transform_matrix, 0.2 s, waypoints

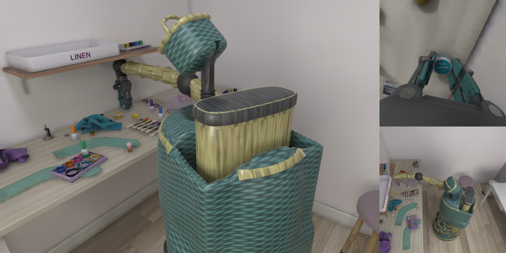R 1004 22 35, 0 0 -100, 92 38 0, 38. Base. Camera -613 392 597, 81 -40 -42, -46 -89 -4
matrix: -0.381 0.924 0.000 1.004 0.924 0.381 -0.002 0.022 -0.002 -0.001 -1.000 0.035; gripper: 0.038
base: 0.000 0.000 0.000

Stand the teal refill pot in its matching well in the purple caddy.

matrix: -0.380 0.925 0.000 1.001 0.925 0.380 -0.002 0.021 -0.002 -0.001 -1.000 0.038; gripper: 0.034
